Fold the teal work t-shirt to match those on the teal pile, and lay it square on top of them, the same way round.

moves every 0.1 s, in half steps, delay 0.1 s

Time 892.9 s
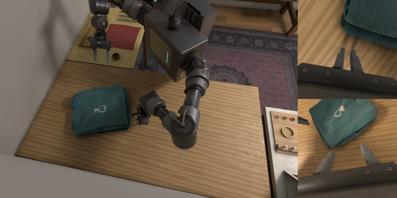C563 R420702418491582444402502518070e402645512 L472750337463593493483501598016e526662294

hold
L501502498
hold
L498502499
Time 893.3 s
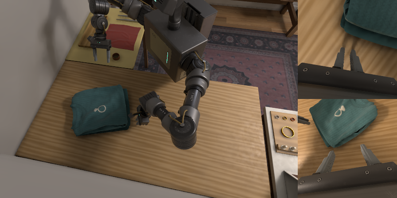C563 R420702418492582444402502518070e402645513 L472751337463593493483501598016e526662294

L494502499
L489502499
L487502500
L487502500
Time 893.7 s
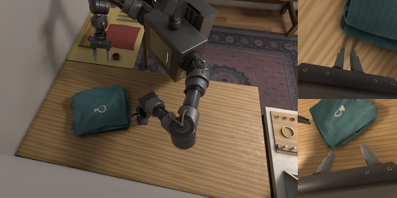C563 R420702418492583444402502518070e402645513 L471750336463593493483501598016e525662294

L487502498
L487502498
L487502498502500501500
L489502499
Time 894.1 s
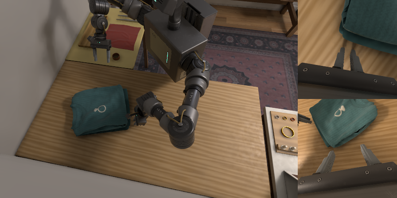C563 R420702418492583444402502518070e402645513 L468750336463593493483501598016e524663294

L489502499
L487502498
L487502498
L487502498
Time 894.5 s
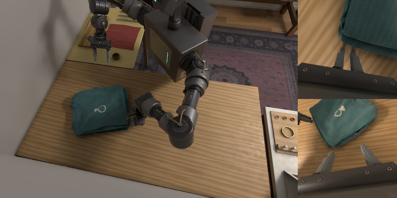C563 R420702418492583444402502518070e402645513 L466750336463593493483500599016e523663294

L487502498
L487502498
L487502498500502500500
L487502500
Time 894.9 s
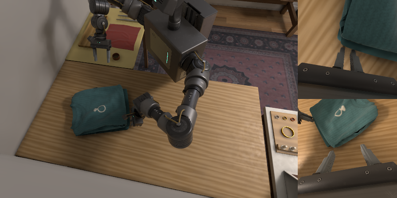C563 R420702418492583444402502518070e402645513 L463750335463593493483500598016e522663295

L487502500
L487502500
L487502498
L486502497
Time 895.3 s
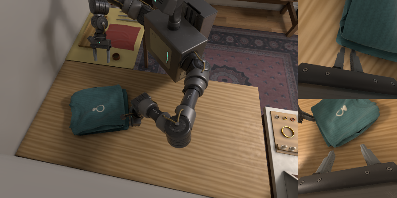C563 R420702418492583444402502518070e402645513 L461751335463593494483500599016e521663295

L487502498
L487502498
L487500498
L487502498
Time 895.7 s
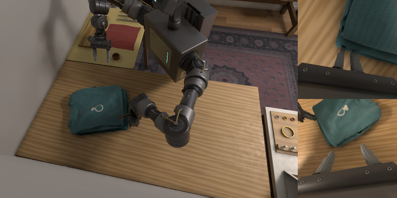C563 R420702418492583444402502518070e402645513 L458750335463593494484500599016e520664296

L487502500
L487502500
hold
hold
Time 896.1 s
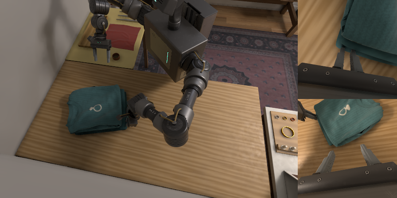C563 R420702418492583444402502518070e402645513 L456750335463593494483500599016e518664296

hold
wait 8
R500508500502498501500 L511498501
R498514499504498500503 L523494503502502501500
R496520498506496501500 L535488502e530478493
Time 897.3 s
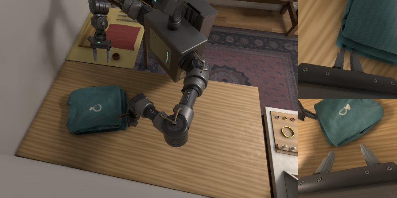C563 R420703418492583445402502517070e402645513 L457750335463593494484500599016e518664296

R495524497508494502505 L539484502
R493530496508494502500 L531474500500502500500
R491536496511494501503 L518462500
R492542494511492501500 L508446497500502504500
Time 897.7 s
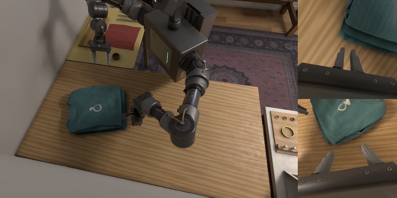C563 R419708417493586449401500514078e401647510 L463745335462592495485499599016e524660295

R490544493513492502503 L504432497501502507500
R492546494513492502500 L501424494501502507500
R491544491513492502500 L499420493501502507509
R491546491511490501500 L496424491501502507500e544450506
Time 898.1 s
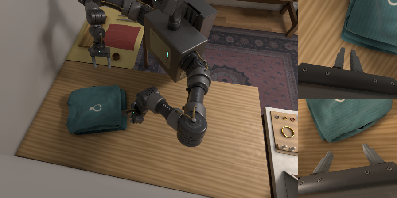C563 R417716416495590456400499508081e399650504 L464731334458591496486498599016e531653294

R491546491511492501505 L494428490501502507518
R493546492509492500500 L488430492499502506500
R493544492509492500503 L486432493499502506512
R495546493509492500500e495506478 L479434494499502506500
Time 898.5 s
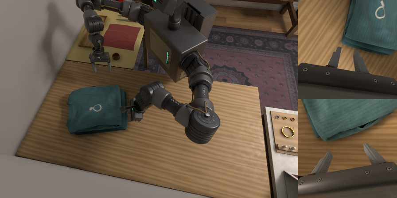C563 R416725414497593462400498502089e397654497 L463716332454589496488498599040e539645295

R493546492509494500503e495508473 L472434493499500506510
R494544490507494499500e497510474 L465436494500500504500
R494544490507494499500e495518475 L461436494499502506509
R494546490507494499500e495520475 L454436493497502505500
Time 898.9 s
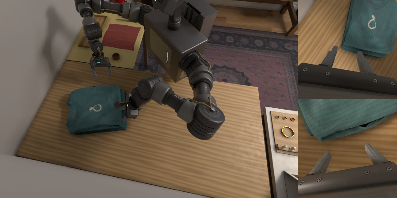C563 R415732412499595467400498497092e396657492 L458704331451587496488498599053e541639298

R496544491507494499500e495516478 L453438492497502505509
R496542491504494500500 L452444494
R496538491504496500500 L453450495498500504509
R497534492503496499500 L458458495498500504500
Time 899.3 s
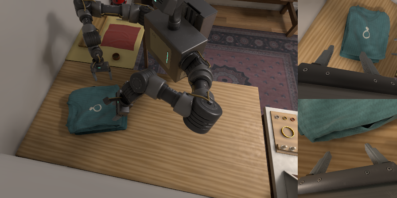C563 R413742410501596472400499493092e395662487 L447690329448585496490498599078e537634301

R497528492503496499500 L464464496498500504509
R498522495 L471474495498500504500
R500516496 L479480498
R501510498502500501500 L487490498
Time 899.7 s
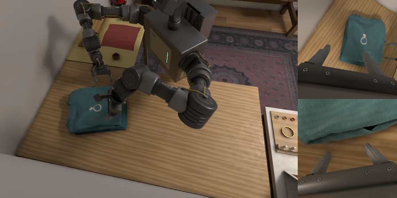C563 R413746409502596474400500491092e394665484 L441684329446584495490499599089e533631305

hold
R500502500
R500502500
hold
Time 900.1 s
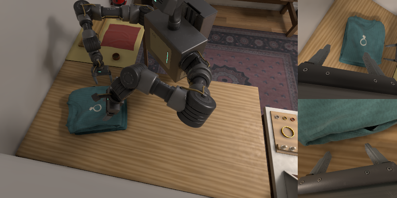C563 R413748408502597474400500491092e394666482 L439682328446584495490500599089e532630305

R500504500498500499500
R501506498
R500508496496500498500
R501510494494500499500
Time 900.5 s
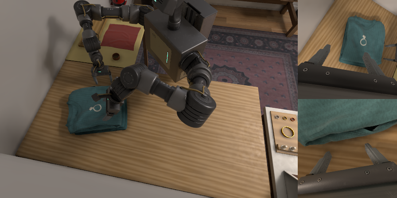C563 R413748408502596474400500491092e394666483 L439682328446584495490500599089e532630305

R501510494494500499500
R501512494494498499500
R500510491492500498500
R499510488492500498500
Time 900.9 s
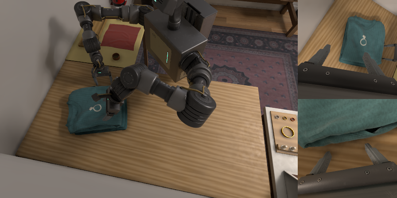C563 R413750407503595470401500490092e394669484 L439682328446584495490500599089e532630305

R500506487494500499500
R502504487496500500500
R503502486496500500500
R503502486496500500500
